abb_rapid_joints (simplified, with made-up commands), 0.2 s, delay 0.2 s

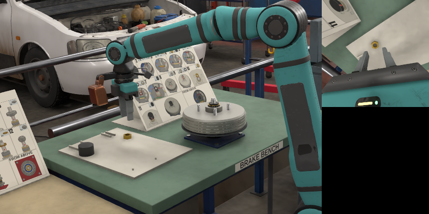R joints -3 7 99 0 74 -59, 721 29 893, 0 0 -100, -88 48 0, 40. Camera -313 1446 1466, 51 -81 -30, -85 -52 -5
MoveAbsJ [-2.5,7.1,98.6,-0.2,74.4,-58.5], v10, fine, tool0;
g_MoveTo 40.1;

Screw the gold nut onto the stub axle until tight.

MoveAbsJ [-2.6,8.2,101.5,0.0,70.0,-58.0], v60, fine, tool0;
